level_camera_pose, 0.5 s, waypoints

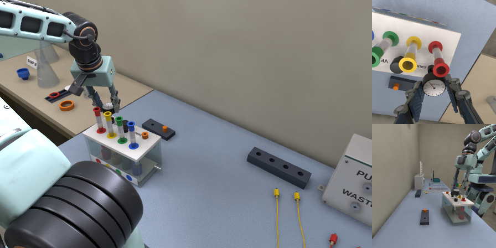R -235 482 707, 2 94 33, -100 0 6, 40. Base. Camera 1443, 1 62 79, 100 -2 0
R441621427502594533400500506040 B500500500

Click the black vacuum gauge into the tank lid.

R441624426502594533400500506028
